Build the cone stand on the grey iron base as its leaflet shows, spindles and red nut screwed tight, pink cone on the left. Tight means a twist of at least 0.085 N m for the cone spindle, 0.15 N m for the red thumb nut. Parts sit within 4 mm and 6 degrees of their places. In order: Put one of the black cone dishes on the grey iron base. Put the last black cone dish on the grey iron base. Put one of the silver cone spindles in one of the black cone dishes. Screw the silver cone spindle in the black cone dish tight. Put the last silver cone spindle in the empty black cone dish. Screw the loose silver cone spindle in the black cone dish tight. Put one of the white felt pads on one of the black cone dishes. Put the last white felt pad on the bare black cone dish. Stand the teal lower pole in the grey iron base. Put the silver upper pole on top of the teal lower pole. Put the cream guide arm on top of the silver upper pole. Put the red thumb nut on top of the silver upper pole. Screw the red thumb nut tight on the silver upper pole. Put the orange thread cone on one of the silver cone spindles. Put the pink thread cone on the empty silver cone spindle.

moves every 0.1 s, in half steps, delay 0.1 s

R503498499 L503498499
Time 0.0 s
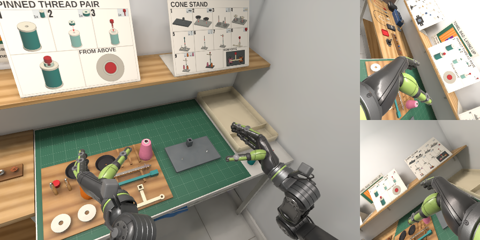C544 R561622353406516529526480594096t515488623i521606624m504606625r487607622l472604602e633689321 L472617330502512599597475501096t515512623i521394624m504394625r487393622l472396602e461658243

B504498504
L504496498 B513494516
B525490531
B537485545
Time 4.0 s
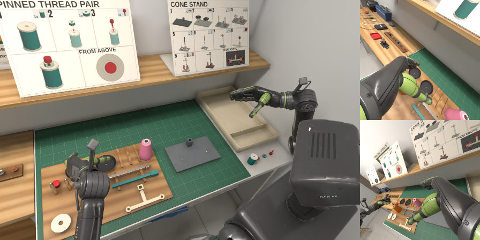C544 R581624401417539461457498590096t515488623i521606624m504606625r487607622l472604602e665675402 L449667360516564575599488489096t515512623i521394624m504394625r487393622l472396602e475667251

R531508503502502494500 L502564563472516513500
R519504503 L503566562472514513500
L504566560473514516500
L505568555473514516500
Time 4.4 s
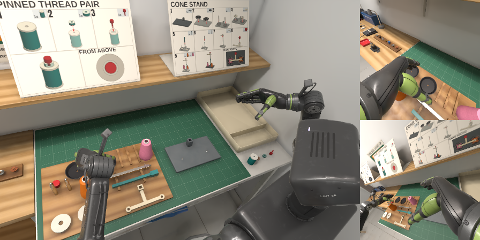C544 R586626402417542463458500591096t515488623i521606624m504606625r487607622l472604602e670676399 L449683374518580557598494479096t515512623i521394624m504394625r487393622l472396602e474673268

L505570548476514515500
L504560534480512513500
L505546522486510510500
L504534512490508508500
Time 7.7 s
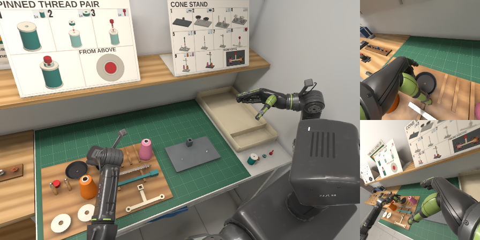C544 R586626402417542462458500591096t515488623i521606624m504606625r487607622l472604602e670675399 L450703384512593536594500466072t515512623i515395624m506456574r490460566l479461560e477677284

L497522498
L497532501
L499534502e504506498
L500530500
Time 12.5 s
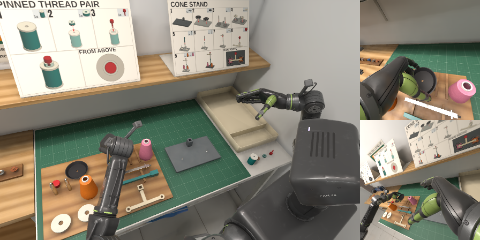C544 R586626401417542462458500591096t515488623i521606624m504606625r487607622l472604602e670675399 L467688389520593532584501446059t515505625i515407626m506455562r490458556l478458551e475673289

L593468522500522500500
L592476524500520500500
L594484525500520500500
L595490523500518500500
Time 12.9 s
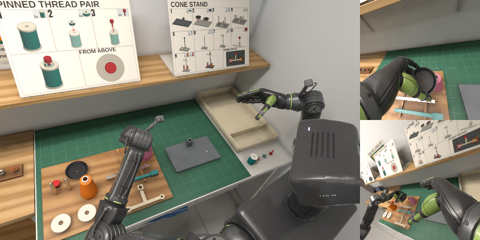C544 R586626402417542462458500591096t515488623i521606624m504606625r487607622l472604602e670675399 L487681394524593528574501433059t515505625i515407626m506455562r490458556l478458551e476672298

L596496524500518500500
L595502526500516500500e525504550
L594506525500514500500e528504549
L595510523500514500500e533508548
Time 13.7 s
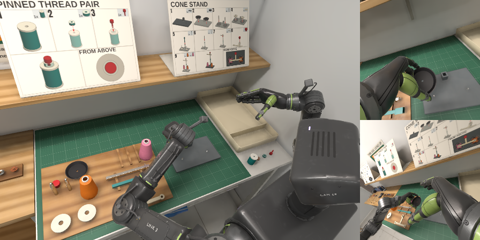C544 R586626402417542462458500591096t515488623i521606624m504606625r487607622l472604602e670675399 L530684406529593522557502418059t515505625i515407626m506455562r490458556l478458551e490676319

L589530521501510498500
L587534520502510501500e548512536
L585540519502508501500e549512531
L583544518500508500500e550516525
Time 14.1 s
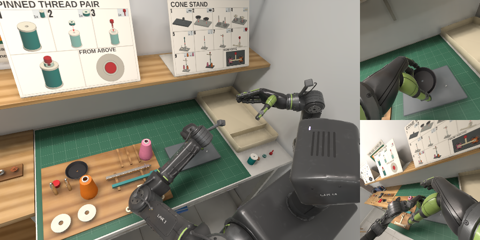C544 R586626402417542462458500591096t515488623i521606624m504606625r487607622l472604602e670675399 L550691411531593519550502414059t515505625i515407626m506455562r490458556l478458551e501679328

L568544513500508500500
L547542509500508500500
L528536504503506499500
L514530500503504499500
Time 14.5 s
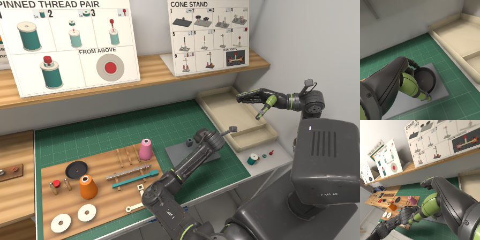C544 R587626402417542462458500591096t515488623i521606624m504606625r487607622l472604602e670675399 L565701415531593517545501411059t515505625i515407626m506455562r490458556l478458551e510682332

L506518499500504500500
L501506498500502500500
hold
Lt501484502r500499500
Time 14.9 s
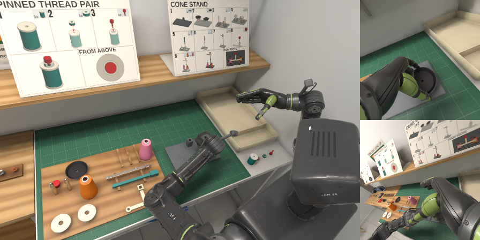C544 R586626402417542462458500591096t515488623i521606624m504606625r487607622l472604602e670675399 L567706415532593517542502409059t515505625i515407626m506455562r490458556l478458551e512685331

hold
hold
L500498500498500503500
L500502500
L501506498
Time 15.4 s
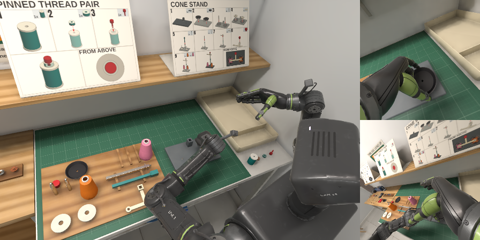C544 R586626402417542462458500591096t515488623i521606624m504606625r487607622l472604602e670675399 L567706415530594516542502409059t515505625i515407626m506455562r490457556l478458551e512684331

L499510497
L499510497
hold
L499500497
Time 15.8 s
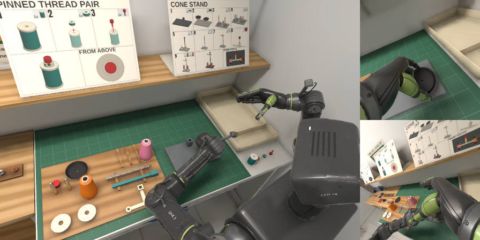C544 R586626402417542462458500591096t515488623i521606624m504606625r487607622l472604602e670675399 L567709415530594516542502409059t515505625i515407626m506455562r490457556l478458551e513685331

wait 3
L498498499
hold
L498498499499500502500
hold
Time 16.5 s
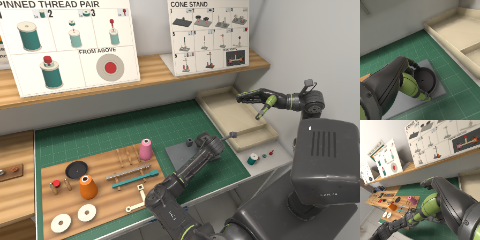C544 R586626402417542462458500591096t515488623i521606624m504606625r487607622l472604602e670675399 L567709415530594516542502409059t515505625i515407626m506455562r490457556l478458551e512685331

L501500498
L499502497
L499502497
L499502497
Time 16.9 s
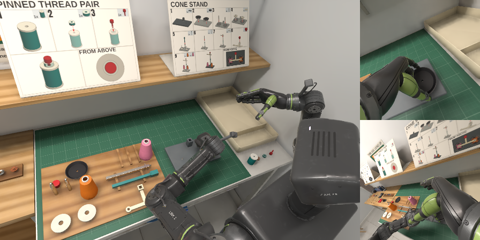C544 R587626402417542462458500591096t515488623i521606624m504606625r487607622l472604602e670675399 L567710416530594515542501409059t515505625i515407626m506455562r490457556l478458551e513685331

L499502497
L499502497
L499502497
L499502497
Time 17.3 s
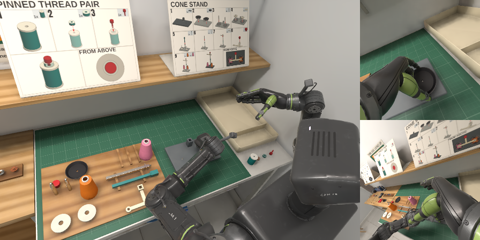C544 R586626402417542462458500591096t515488623i521606624m504606625r487607622l472604602e670675399 L567711416530594515542501409059t515505625i515407626m506455562r490457556l478458551e513685331

L499502497
L499504497
L499504497
L499504497
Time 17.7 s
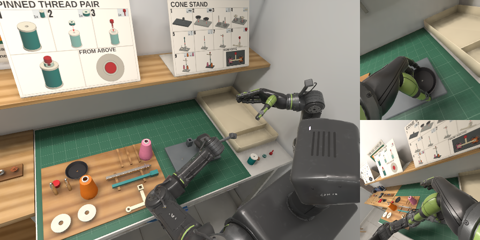C544 R586626402417542462458500591096t515488623i521606624m504606625r487607622l472604602e670675399 L567712416530594515542501409059t515505625i515407626m506455562r490457556l478458551e513686330

L501502498
L501502498
L499502497
L499504497
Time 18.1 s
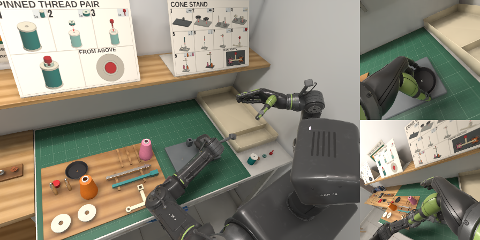C544 R586626402417542462458500591096t515488623i521606624m504606625r487607622l472604602e670675399 L567713416530594515542501409059t515505625i515407626m506455562r490457556l478458551e513686330

L499498497
hold
hold
hold
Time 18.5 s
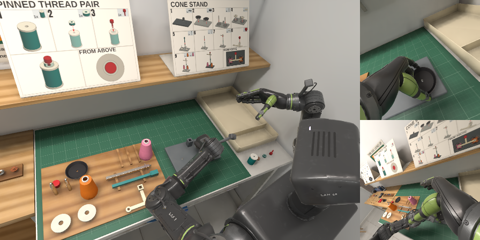C544 R586626402417542462458500591096t515488623i521606624m504606625r487607622l472604602e670675399 L567713416530594515542501409059t516505625i515407626m506455562r490457556l478458551e513686330

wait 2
Lt500486502i500514501
Lt500494501i500506501
Lt500501500i500499500
Lt500502500i500498500
Lt500504499i500496500
L499496497t500504499i501490498m500501504r500501502l500501501
Lm500502507r500501504l501503503
Li500494498m500502508r500503505l501502506
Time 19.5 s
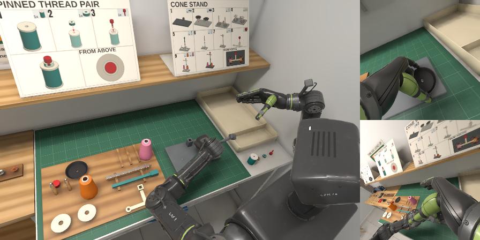C544 R586626402417542462458500591096t515488623i521606624m504606625r487607622l472604602e670675399 L567713415530594515542501409066t516510624i515401626m506456563r490457556l478458551e513687330

Lm500500506r500502506l500501503
Lm500499505l500500502
Lt499501500r500499503l500500502
Lr500500502
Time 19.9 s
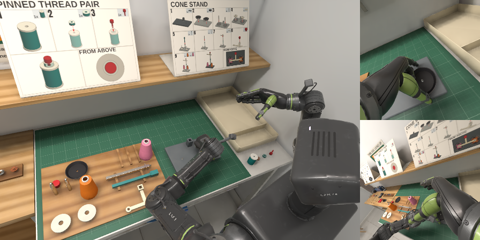C544 R586626402417542462458500591096t515488623i521606624m504606625r487607622l472604602e670675399 L567713415530594515542501409070t516512623i515395624m506457572r490460563l478460555e513686330

Lr500500502
Ll500500502
hold
hold
hold
Ll501501501
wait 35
L501490498
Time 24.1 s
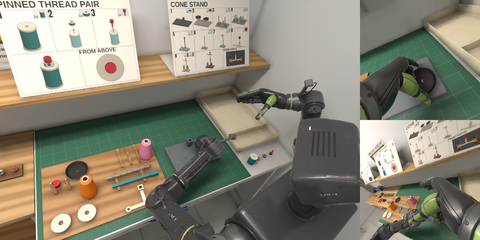C544 R586626402417542462458500591096t515488623i521606624m504606625r487607622l472604602e670675399 L567713415530594515542501409072t515512623i515395624m506456574r490460566l479461560e513686330

L499480497
L495468497
L487462494
L471456493501498498500
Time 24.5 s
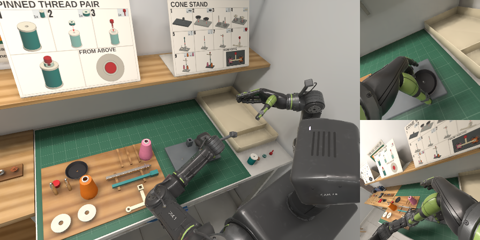C544 R587626402417542462458500591096t515488623i521606624m504606625r487607622l472604602e670675399 L567708415530594515542501409072t515512623i515395624m506456574r490460566l479461560e513685331

L454450490
L436452485501502498500
L420454480e442478475
L411458479501502498500e438478467
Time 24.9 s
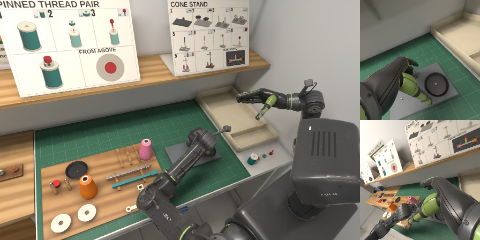C544 R587626402417542462458500591096t515488623i521606624m504606625r487607622l472604602e670675399 L555698413531594516542502409072t515512623i515395624m506456574r490460566l479461560e506682329

L408466476501502498500e441482459
L408472476499504497500
L406476475499504497500
L405478474501502498500
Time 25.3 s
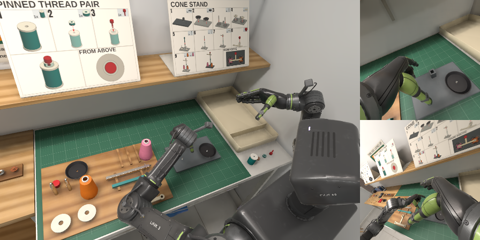C544 R586626402417542462458500591096t515488623i521606624m504606625r487607622l472604602e670675399 L535691408533593516541502409072t515512623i515395624m506456574r490460566l479461560e492678320

L405482474501502498500
L406486473501502498500
L404490472501500498500
L404492472501498498500
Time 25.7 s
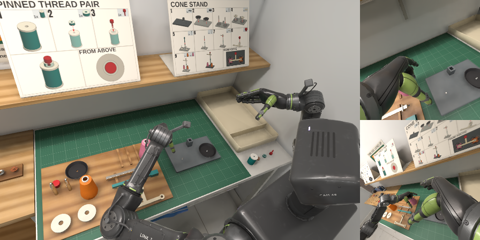C544 R586626402417542462458500591096t515488623i521606624m504606625r487607622l472604602e670675399 L514687403534593517539502408072t515512623i515395624m506456574r490460566l479461560e483675308

L404492472
L405494470501496498500e474480452
L405496470501494498500
L405498470500494500500
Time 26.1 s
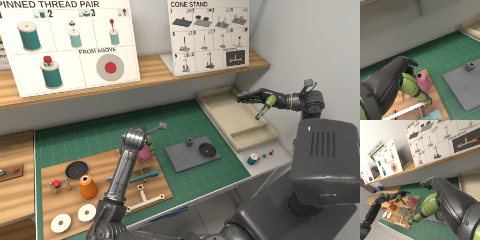C544 R586626402417542462458500591096t515488623i521606624m504606625r487607622l472604602e670675399 L492686397534592518542502409072t515512623i515395624m506456574r490460566l479461560e476672297

L406500468498494499500
L406502468498492499500
L406504468500490500500
L407506466500488500500
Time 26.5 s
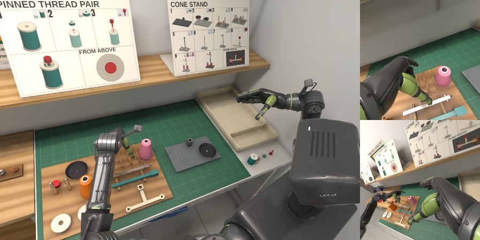C544 R586626401417542462458500591096t515488623i521606624m504606625r487607622l472604602e670675399 L471687390534592519547501412072t515512623i515395624m506456574r490460566l479461560e473669289

L407506466500488500500
L409508468499488502500
L409512468499488502500
L409514468500488500500
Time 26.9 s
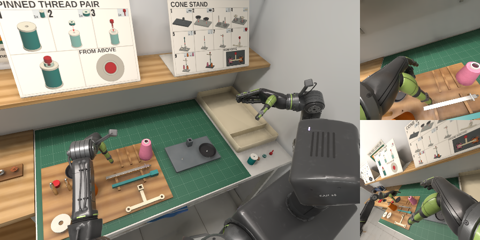C544 R586626401417542462458500591096t515488623i521606624m504606625r487607622l472604602e670675399 L450689383532592522554501416072t515512623i515395624m506456574r490460566l479461560e471667284

L410518466500486500500
L413524465499488502500
L416530467499488502500
L433534476499490502500
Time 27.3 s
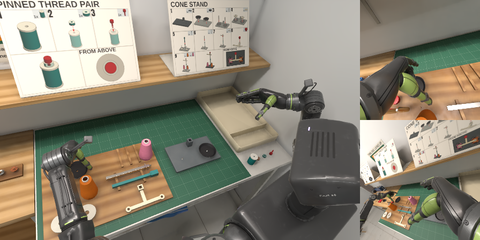C544 R586626401417542462458500591096t515488623i521606624m504606625r487607622l472604602e670675399 L430694376530592524562500421072t515512623i515395624m506456574r490460566l479461560e471666283

L454536482
L475532491499498502500
L489528495
L498518499
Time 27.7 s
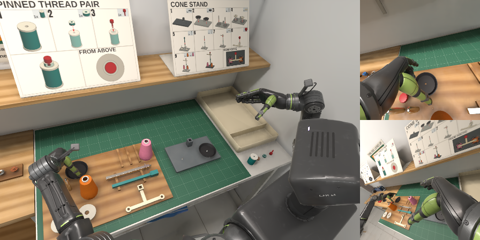C544 R586626401418542462458500591096t515488623i521606624m504606625r487607622l472604602e670675399 L420702373529592525565500424072t515512623i515395624m506456574r490460566l479461560e471666286

hold
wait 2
L501498498
hold
hold
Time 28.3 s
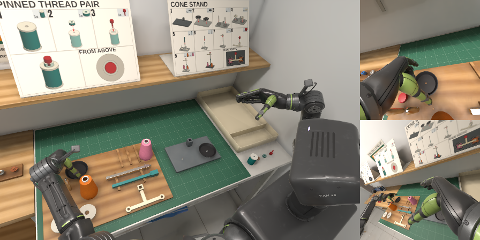C544 R586626401418542462458500591096t515488623i521606624m504606625r487607622l472604602e670675399 L420704373529593524565500424072t515512623i515395624m506456574r490460566l479461560e472667287

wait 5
L503508499
L504520500
L505530503
L505534503502498501500
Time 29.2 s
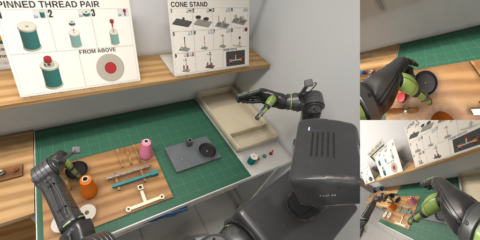C544 R586626401418542462458500591096t515488623i521606624m504606625r487607622l472604602e670675399 L420706373529593524565500424072t515512623i515395624m506456574r490460566l479461560e472668287

L504530500
L504520500
L503514499
L502510501
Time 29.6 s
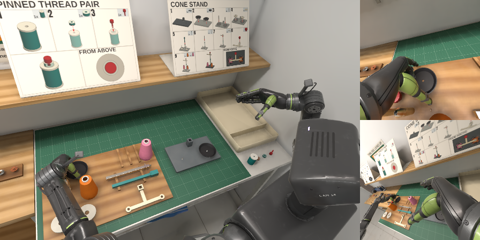C544 R586626401418542462458500591096t515488623i521606624m504606625r487607622l472604602e670675399 L421713374528593525565501424072t515512623i515395624m506456574r490460566l479461560e474671287

L502504501
hold
hold
hold
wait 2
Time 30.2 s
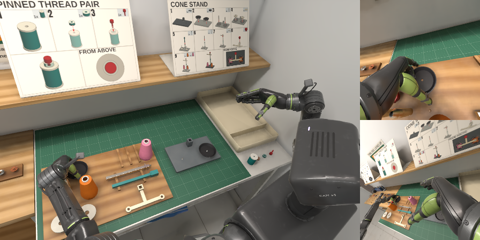C544 R586626401418542462458500591096t515488623i521606624m504606625r487607622l472604602e670675399 L421715374528593525565501424072t515512623i515395624m506456574r490460566l479461560e474671288

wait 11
Lt500493502i500510502
Lt500486502i500518502
Lt500486501
Lt500493501i500501500
Lt500494503i500504501r500500499l500500499
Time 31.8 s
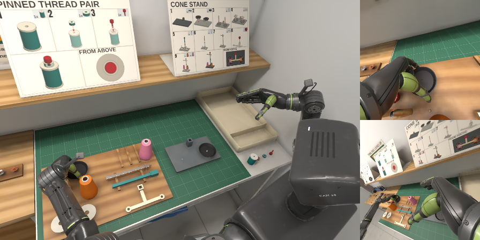C544 R586626401418542462458500591096t515488623i521606624m504606625r487607622l472604602e670675399 L421715374528593525565501424060t515506623i515406625m506456574r490460566l479461560e474671288

Lt500489503i501513502m500500497r500500497l500500497
Lt500486502i501521502
Lt500485502i501519501m500500497r500500497l501500497
Lt500483502m500500497r500500497l501499497
